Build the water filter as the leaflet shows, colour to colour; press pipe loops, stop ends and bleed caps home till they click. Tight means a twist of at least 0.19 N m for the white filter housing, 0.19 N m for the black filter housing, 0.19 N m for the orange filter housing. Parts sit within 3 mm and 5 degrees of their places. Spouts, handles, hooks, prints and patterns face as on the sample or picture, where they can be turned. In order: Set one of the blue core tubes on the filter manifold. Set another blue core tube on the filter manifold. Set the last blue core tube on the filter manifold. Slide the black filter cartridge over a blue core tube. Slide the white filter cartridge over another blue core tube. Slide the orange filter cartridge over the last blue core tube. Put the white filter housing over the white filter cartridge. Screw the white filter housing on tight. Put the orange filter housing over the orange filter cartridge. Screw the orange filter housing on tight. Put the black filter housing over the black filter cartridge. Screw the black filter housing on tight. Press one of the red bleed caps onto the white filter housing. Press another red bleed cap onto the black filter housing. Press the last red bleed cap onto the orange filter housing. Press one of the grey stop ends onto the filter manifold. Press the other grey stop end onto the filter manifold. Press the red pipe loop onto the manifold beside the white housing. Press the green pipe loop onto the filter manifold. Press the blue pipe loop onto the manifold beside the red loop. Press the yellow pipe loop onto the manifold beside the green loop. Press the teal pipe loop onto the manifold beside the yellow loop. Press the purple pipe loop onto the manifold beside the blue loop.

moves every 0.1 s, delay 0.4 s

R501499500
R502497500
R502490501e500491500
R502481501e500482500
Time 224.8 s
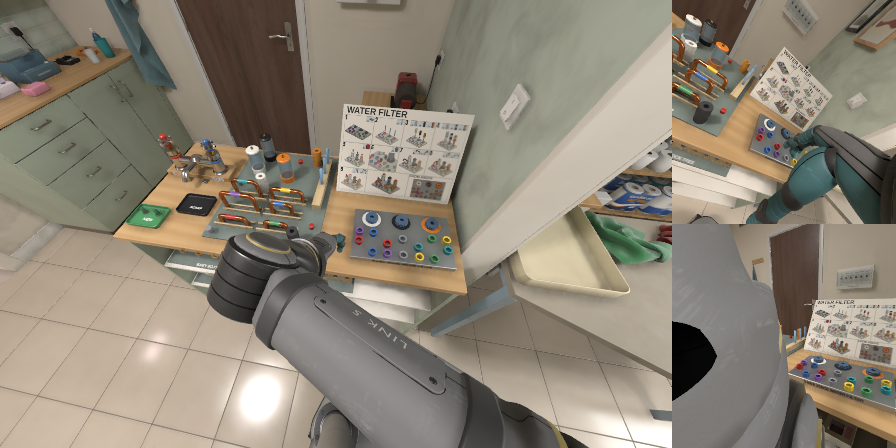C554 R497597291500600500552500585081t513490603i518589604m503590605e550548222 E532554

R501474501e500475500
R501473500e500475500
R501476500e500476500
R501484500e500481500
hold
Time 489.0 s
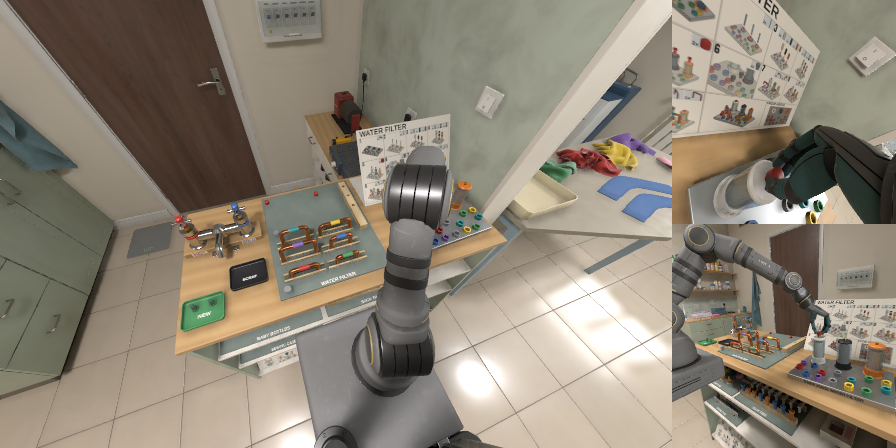C551 R578639393499600501565500576013t513525605i518550605m503550605e533560306 E481551

Rt502515496i499488496m501496499
Rt503524491i499483493m501493498
R500501500t504528488i499480491m501492497
R500503500t504528488i498480491m500491496
R500505500
R500507500t504531486i499478489m500489495
R500509500t505534483i497476487m501488495
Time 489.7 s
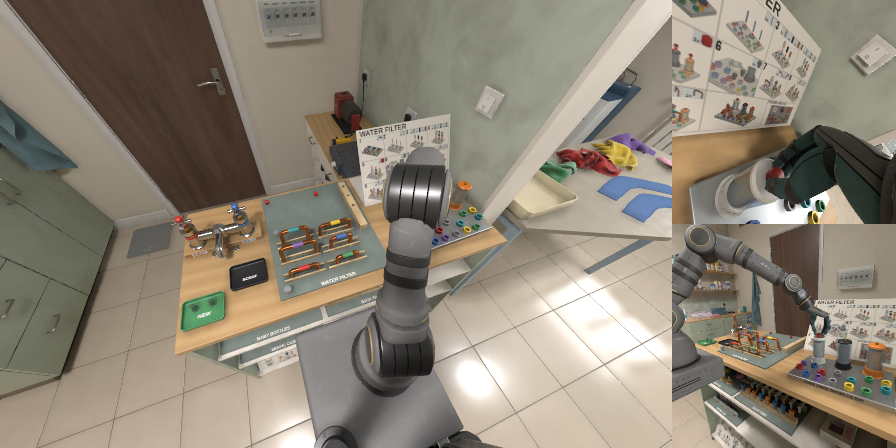C551 R578640393499600501565500576011t513525605i518549605m504550605e533560307 E481551

R500511499t506537479i497475485m501487493
R500512499m501488494
R500512499i498474485
R500511499t505537479i498475486
hold
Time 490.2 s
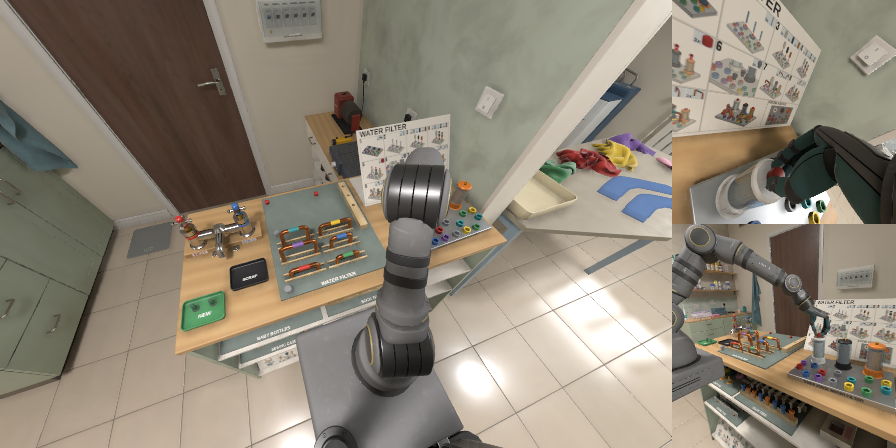C551 R578641393499600502565499576009t513526604i518547605m504549605e533560308 E481551

hold
R500507499t502521492i499487494m500493497
R500504499t501500500i499500500m500499500
R501501499t500499500i500501500m500501500
R500498499t500498500i499501500m500501500
R496489501500499500500t500498500i500501500m500502500
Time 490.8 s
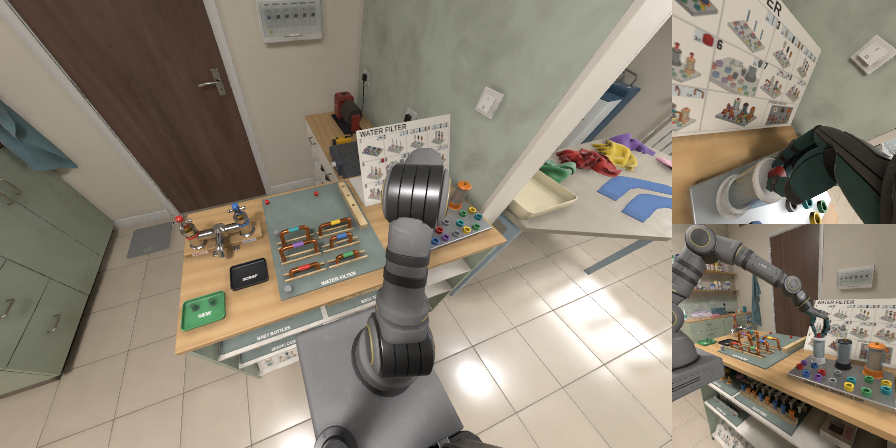C551 R578641394500600502565499576009t512526604i518548605m504549605e533560308 E481551

R489481504500497500500t500498500i500502500m500502500
R471482511500493500500t500493500i499509499m500508499
R454491517500490500500t500493500i499511499m500510499
R443501521499488500500i499509500m500508500
R440505522499487500500
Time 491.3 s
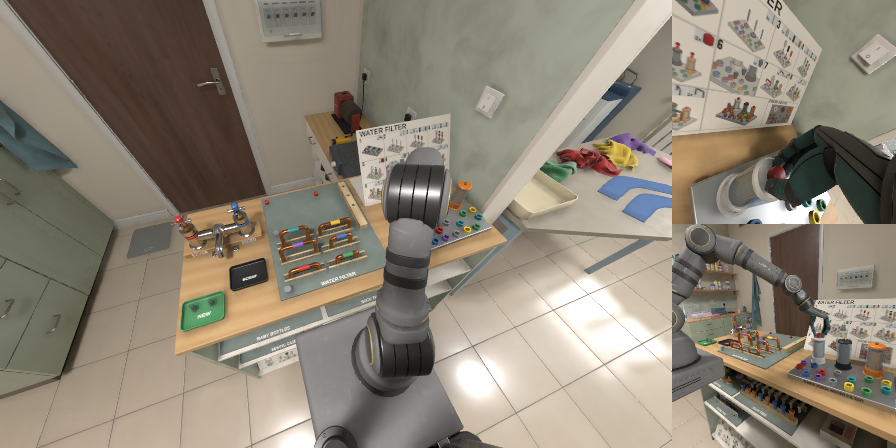C551 R577640393499600501565500576015t513524604i519551606m503552606e532560306 E481551

R440508523500487500500t500499500
R440509523500487500500
R440511522500487500500
R441512522500487500500
R441514522500487500500
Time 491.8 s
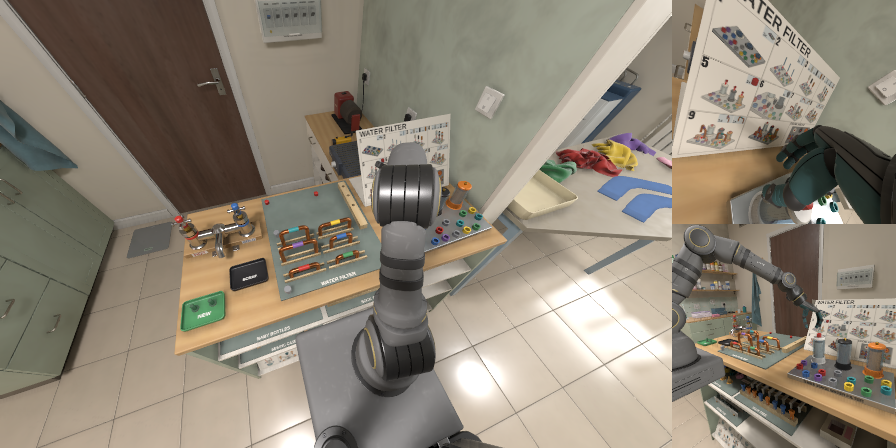C551 R555637401499600500550500586032t512517604i518562605m503562605e526560307 E481551

R442514522500487500500
R442515522500487500500
R442516522501487500500
R443518521501487500500
R443520521500487500500
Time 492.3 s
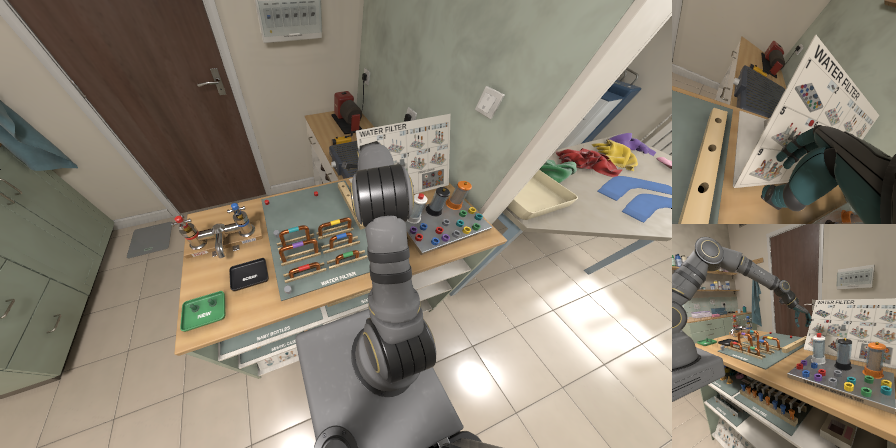C551 R527642411500600500532500595033t512516604i518562605m503562605e519567313 E481551

R444522521500487500500
R445524521500487501500
R450527518501488501500
R458528515501489501500
R471527511501491500500
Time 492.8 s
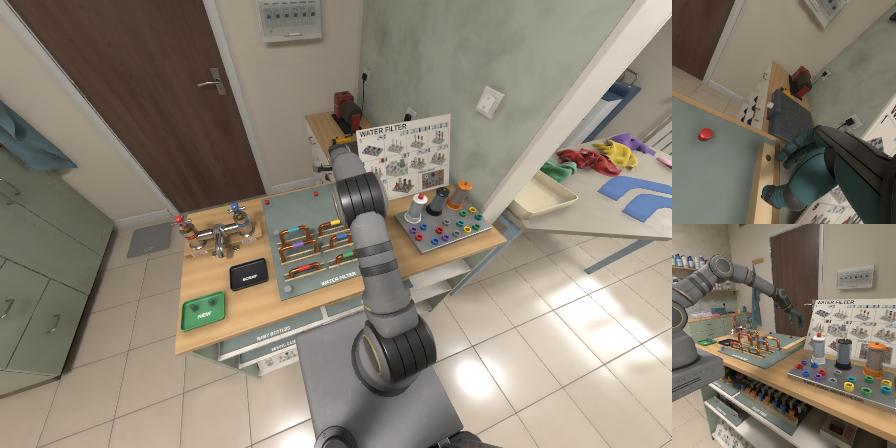C551 R501650420501600500511500599033t512516604i518562605m503562605e512580322 E481551

R483524507500493500500
R493515504
hold
hold
hold
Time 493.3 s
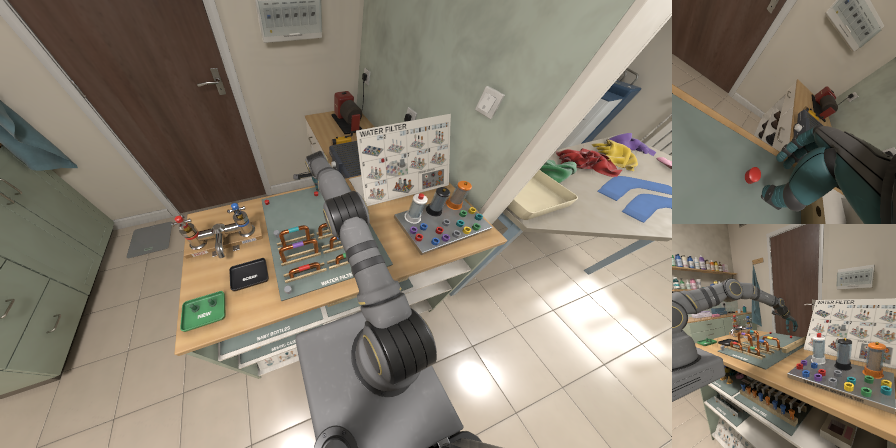C551 R482662427500600500495500600033t512516604i518562605m503562605e508596328 E481551

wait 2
R501505498
R502510497
R502513498
R501512499
R500508500
